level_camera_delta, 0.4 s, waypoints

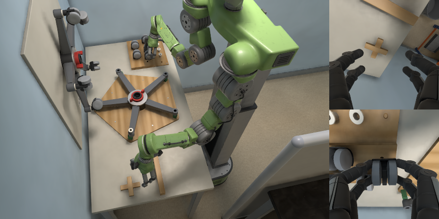R -97 1185 1271, -24 97 -4, 22 1 -98, 37, tips 18 -26 145, 18 27 146, -18 27 146, -18 -26 145. L -98 1120 409, -17 98 -11, 55 0 -83, 78, tips 18 47 146, 18 -47 147, -18 -47 146, -18 47 147. Base. Camera 1259, 1 82 57, 100 -1 0

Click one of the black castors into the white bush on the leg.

R417454390500468499485t500542476i500443461m500444461r500555462 L500500499500500500501t500500500i500499500m500500500r500500500 B500500500
